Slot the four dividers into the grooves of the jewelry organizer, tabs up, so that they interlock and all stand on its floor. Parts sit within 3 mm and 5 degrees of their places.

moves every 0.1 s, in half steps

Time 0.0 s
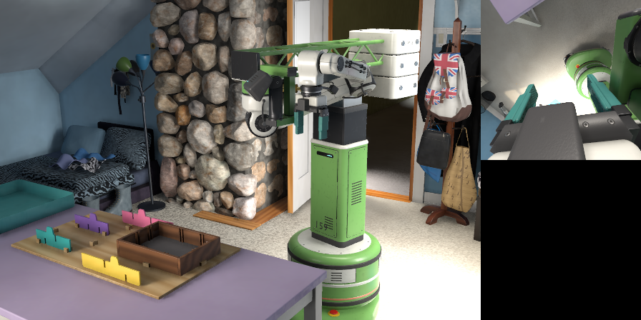C516 R553616720500600500437500577094e603581782

hold
R500496500
R500484500e500484500
R500468500e500466500
R500454500e500454500
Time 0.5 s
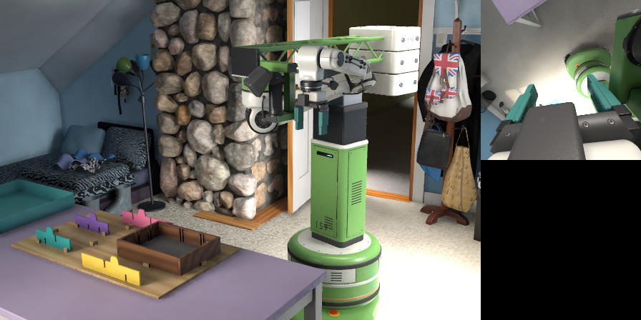C516 R553612720500600500437500577094e603578781

R500446500e498452500
R500448500e498456500
R500458502e500462500
R500464500e502462500
R500458500e500458500
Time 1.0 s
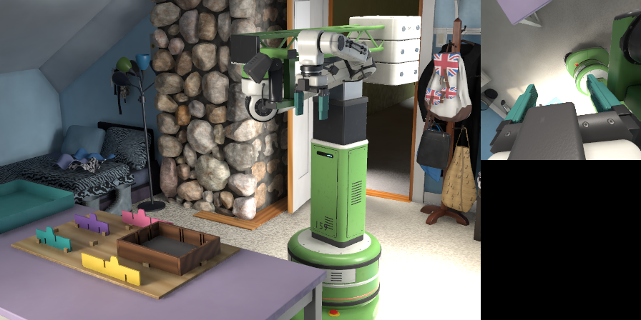C516 R553600720500600500437500577094e603567781

R500458500e500458500
R500458500e500458500
R500460500e500458500
R500466500e502462500
R500482502e502476500
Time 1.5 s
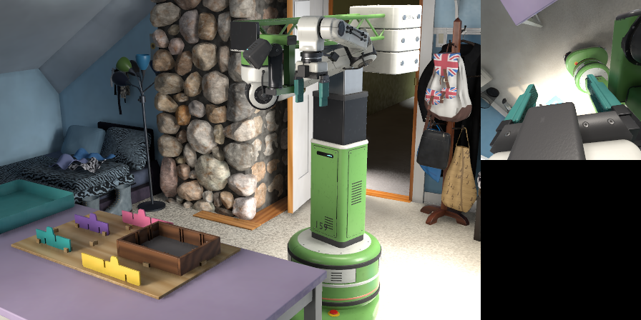C516 R553590720500600500437500577094e603556781

hold
R500500500
hold
hold
hold
B501500499
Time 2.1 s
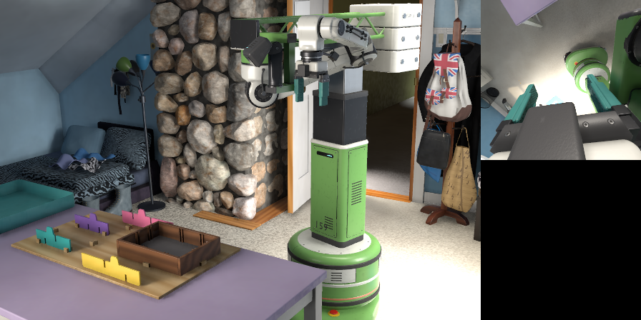C516 R553590720500600500437500577094e603555781

B506500496
B515501492
B524502487
B531502483
B536502479
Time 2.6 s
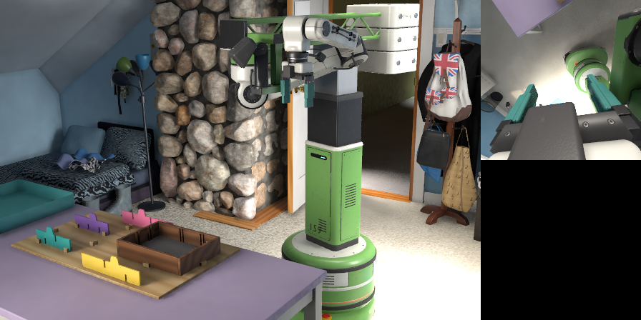C516 R539590713500600500440500580094e594555774

B540502477
B542502476
B542502476
B539502478
B533502481
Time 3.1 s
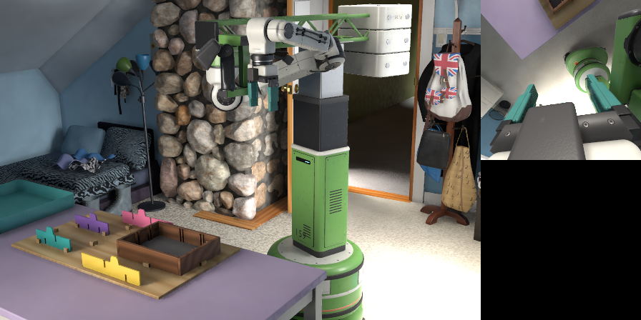C516 R512590703500600500447500585094e572555759

B526502485
B518502489
B509501495
hold
hold
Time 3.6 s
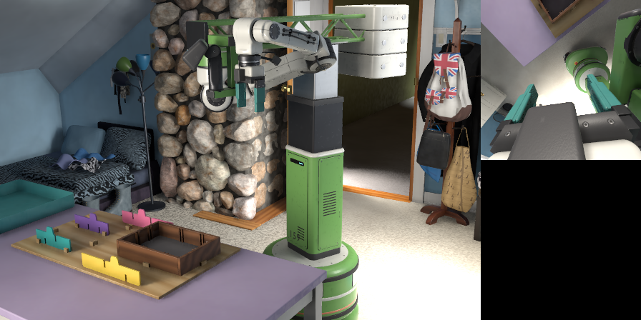C516 R505590700500600500450500586094e564555753

hold
hold
hold
R500512498500502500460
R500528496500504500460
R500554492500506500460
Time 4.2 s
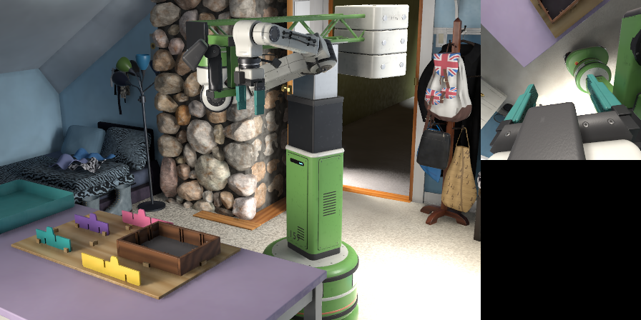C516 R505592700500600500451500587092e564556753

R500578490500510500460e512544488
R500598488500512500460e512554486
R500606486500512500460e512562484
R500608484500514500500e512566484
R500608484500514500500e510566486
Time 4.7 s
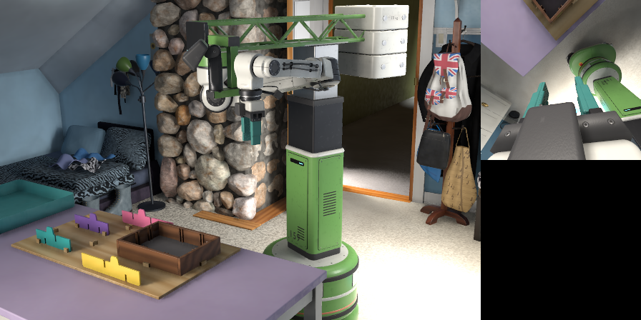C516 R505617696500600500460500592047e568571749

R500608484498514500500e506570486
R500610486498514500500e504570490
R500610486500514500500
R498608486500514500500
R488606492498516500500
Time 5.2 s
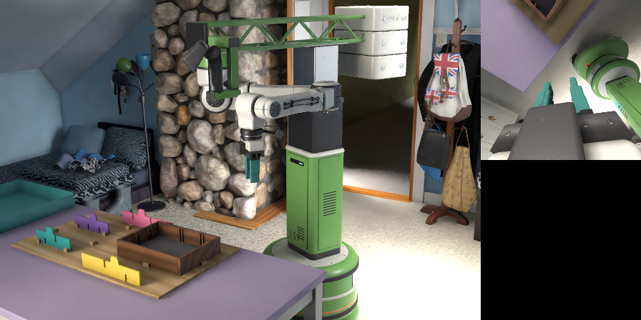C516 R505647692500600500472500596034e568590745

R474602499498518500500e491556480
R454588513500522500500
R437572524500524500500
R419550536500526500500
R411528544500526500500
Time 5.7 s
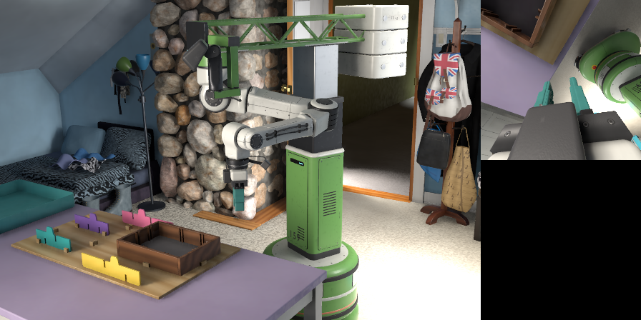C516 R492668697500600500492500600034e564603736

R407512548500524500500
R405504552500522500500
R403500552500522500500
R403500552500522500500
R405500552500524500500
